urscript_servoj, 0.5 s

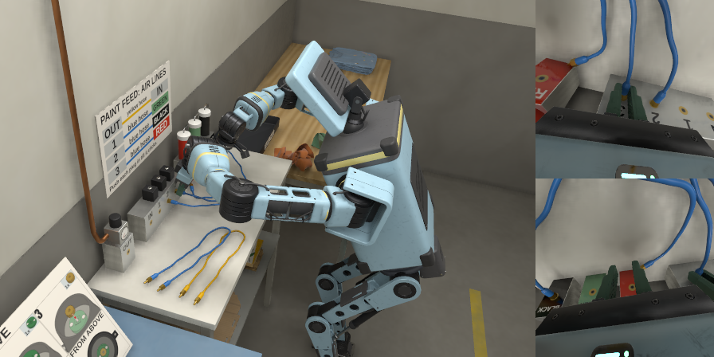R joints 130 9 -99 83 84 -78 69, 582 12 70, 32 3 -95, -9 100 0, 26. L joints 128 31 -99 86 83 -73 56, 640 161 62, 34 -4 -94, 1 100 -4, 12. Torso joints 378. Base. Camera 76 1374 1059, 18 -80 -57, -96 -27 8
servoj([2.2705, 0.1636, -1.7196, 1.4468, 1.4730, -1.3619, 1.2102]) # right
rq_move(194) # right
servoj([2.2361, 0.5449, -1.7278, 1.4980, 1.4434, -1.2728, 0.9856]) # left
rq_move(227) # left
set_torso([0.378])
set_base([0.000, 0.000, 0.0000])

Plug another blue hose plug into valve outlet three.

servoj([2.2713, 0.1647, -1.7198, 1.4521, 1.4716, -1.3619, 1.2141]) # right
servoj([2.2401, 0.5479, -1.7184, 1.4999, 1.4659, -1.2965, 0.9781]) # left
rq_move(254) # left
set_base([0.000, 0.000, -0.0007])
